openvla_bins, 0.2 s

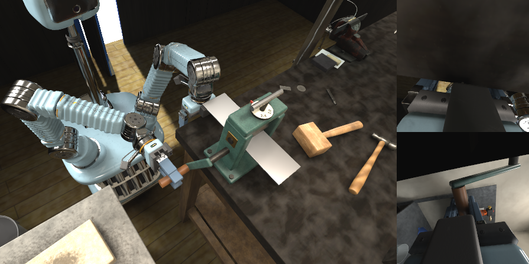R -61 136 657, 64 67 -36, 11 -55 -83, 29. L -10 -37 808, -10 56 82, -79 45 -41, 94. Camera 1481, 10 -56 -82

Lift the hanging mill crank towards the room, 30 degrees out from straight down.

126 126 130 128 129 128 50 128 128 128 128 128 128 255
